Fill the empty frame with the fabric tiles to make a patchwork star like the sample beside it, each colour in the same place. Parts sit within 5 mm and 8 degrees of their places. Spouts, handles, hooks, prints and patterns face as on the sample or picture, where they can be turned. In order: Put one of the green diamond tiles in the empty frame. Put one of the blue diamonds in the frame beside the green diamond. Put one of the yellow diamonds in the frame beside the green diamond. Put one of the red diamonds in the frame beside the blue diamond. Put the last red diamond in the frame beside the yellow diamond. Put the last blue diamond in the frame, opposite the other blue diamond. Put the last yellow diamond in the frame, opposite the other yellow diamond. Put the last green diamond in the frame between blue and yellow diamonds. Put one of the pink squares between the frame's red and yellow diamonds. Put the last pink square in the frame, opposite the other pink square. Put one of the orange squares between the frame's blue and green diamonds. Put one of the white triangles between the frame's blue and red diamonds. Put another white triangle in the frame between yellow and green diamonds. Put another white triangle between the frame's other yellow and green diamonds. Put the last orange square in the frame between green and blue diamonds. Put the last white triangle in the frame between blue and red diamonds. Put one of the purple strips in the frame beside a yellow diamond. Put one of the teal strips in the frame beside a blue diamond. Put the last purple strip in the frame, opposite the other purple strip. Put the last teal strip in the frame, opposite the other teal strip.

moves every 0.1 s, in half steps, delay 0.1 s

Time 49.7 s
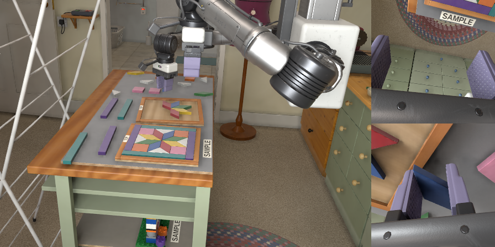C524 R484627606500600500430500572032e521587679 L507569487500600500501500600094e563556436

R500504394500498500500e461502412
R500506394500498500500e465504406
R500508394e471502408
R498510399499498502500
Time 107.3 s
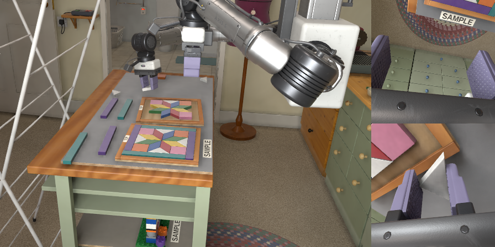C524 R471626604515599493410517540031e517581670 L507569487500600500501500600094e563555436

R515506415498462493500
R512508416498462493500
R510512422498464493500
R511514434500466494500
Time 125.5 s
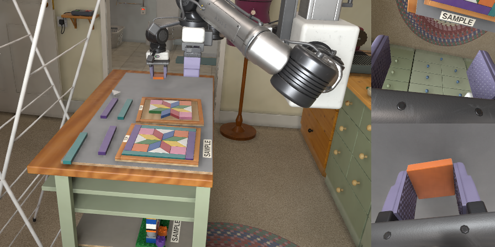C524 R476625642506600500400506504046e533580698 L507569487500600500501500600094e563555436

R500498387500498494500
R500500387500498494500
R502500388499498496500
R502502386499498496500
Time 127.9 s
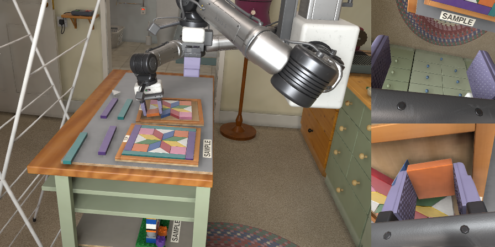C524 R477634566518598500402518499046e511586636 L507570487500600500501500600094e563555436

hold
hold
hold
R502500501499500502510
R502500501499500502508
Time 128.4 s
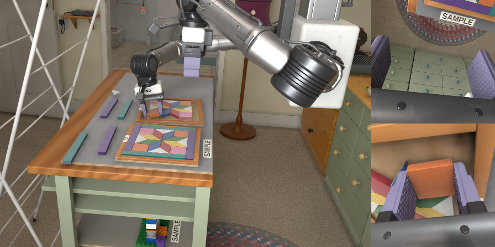C524 R477635566518598500402518499046e511586636 L507570486500600500501500600094e563555436

R500500500
hold
hold
hold
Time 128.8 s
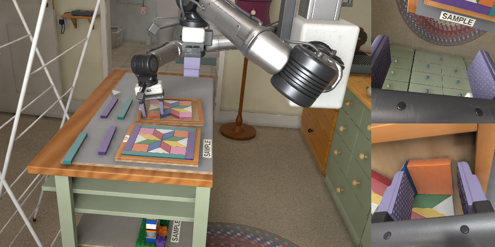C524 R477635566518598500402518499054e511586636 L507569486500600500501500600094e563555436

R504500501
R510500501
R510490501
R502474501
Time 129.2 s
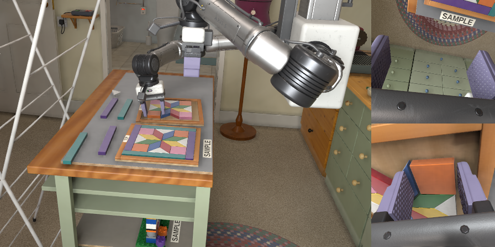C524 R479634566518598500402518499054e511586637 L507570487500600500501500600094e563555436

R490468505500498500500
R480480517499496502500
R471492535499492504500
R459492555501490504500e500482529
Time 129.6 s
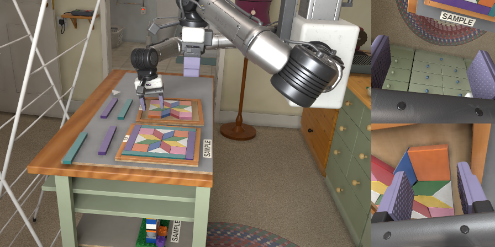C524 R475630569516599500401516496054e511584639 L507569486500600500501500600094e563555436

R446488570500488506500
R435488581500488508500
R431492586500488508500
R433496587500488508500
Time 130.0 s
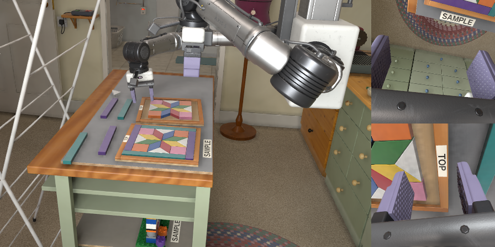C524 R463628585511599501401511487054e511581647 L507569487500600500501500600094e563555436

R434498585498488508500
R433502587498488508500
R431504586500488508500
R433506587500488506500e501492504
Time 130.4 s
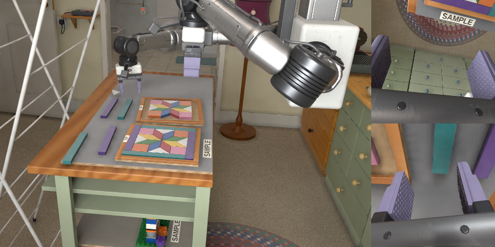C524 R449628603506600501403506478054e511580651 L507570487500600500501500600094e563555436

R437510580498490506500
R441514572498490508500
R454520557500490508500
R468518539500490506500
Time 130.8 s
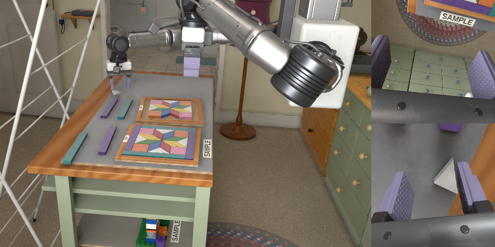C524 R437630618502600500404502471054e511581650 L507570487500600500501500600094e563555436

R482512520
R492506506499498502500
hold
hold
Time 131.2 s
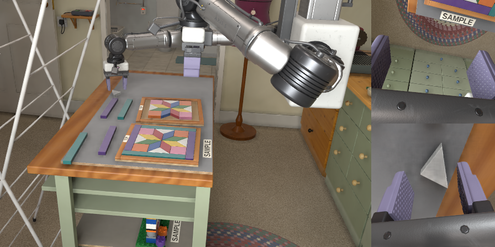C524 R434632621500600500405500468054e511581648 L507570486500600500501500600094e563555436

hold
R500514500500500500487
R500526500
R500530500
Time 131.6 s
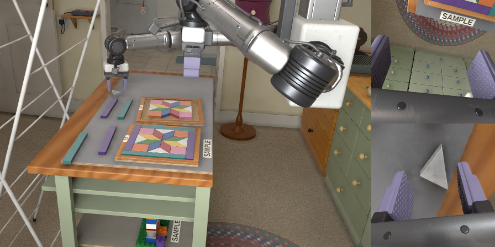C524 R434635621500600500405500469052e511583648 L507569487500600500501500600094e563555436

R500520500
R500510500
hold
hold
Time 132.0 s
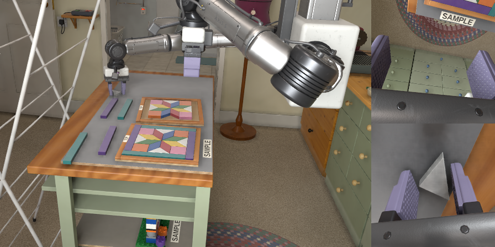C524 R434637621500600500405500469041e511584648 L507570487500600500501500600094e563555436

hold
hold
R500500500500500500490
hold
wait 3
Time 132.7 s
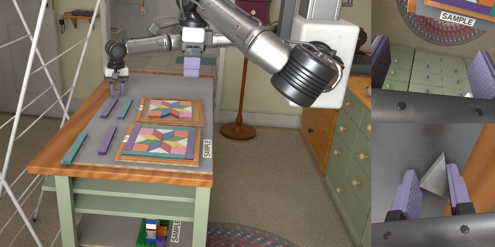C524 R434637621500600500405500469032e511584648 L507570487500600500501500600094e563555436

R500500500500500500497
hold
R500500500500500500496
R500490500500500500508
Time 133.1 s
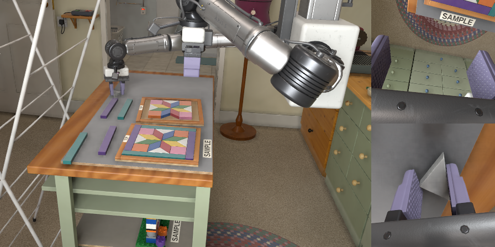C524 R434637621500600500405500469032e511584648 L507570487500600500501500600094e563555436

R500472500
R506460495500496500500
R515458486501488498500
R529468471501478496500
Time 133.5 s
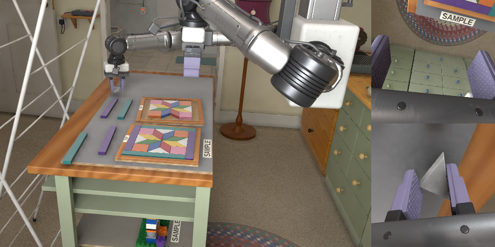C524 R436631620500600500406500465032e511581650 L507569487500600500501500600094e563555436

R542478456502468494500e499482516
R556484445504462493500
R565488436504462493500
R568492430504462493500
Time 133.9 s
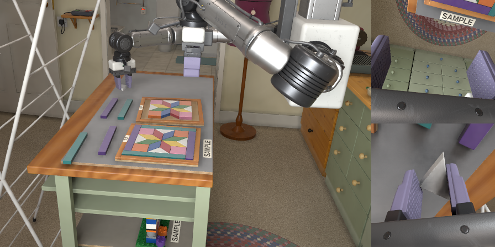C524 R446627609504600503418505443032e512578654 L507570487500600500501500600094e563555436

R570494431505462491500
R568496430504460493500
R569498428506460493500
R568500430506460493500
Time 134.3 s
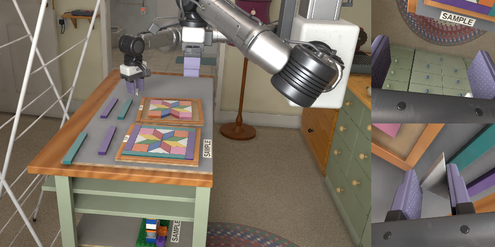C524 R461626595507599509437511423032e512578652 L507570487500600500501500600094e563555436

R568500430506462493500e494492469
R568502432506462495500
R566502430507462496500
R566506430507460496500
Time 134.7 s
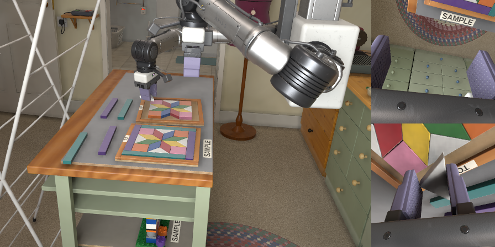C524 R475626581507599516461517409032e511577645 L507570487500600500501500600094e563555436

R566508430507460498500
R565510436507462498500
R557514442507462498500
R545516453507466498500
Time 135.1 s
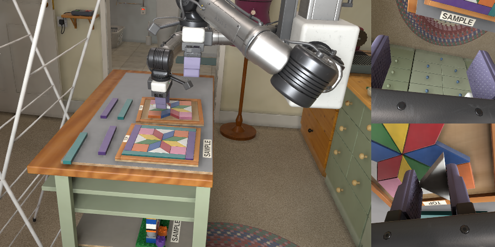C524 R488628567503597522488522403032e510578635 L507570487500600500501500600094e563555436

R530516467504472499500
R518510482502482501500
R508506494502492501500
hold
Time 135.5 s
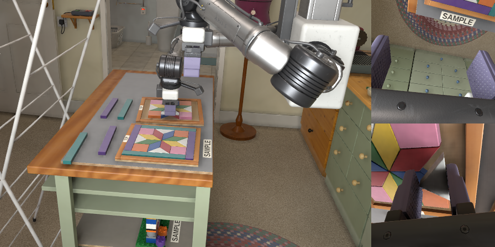C524 R493631562500597525502525403032e510579631 L507570487500600500501500600094e563555436

hold
hold
R498508499
R498516499
R500520500
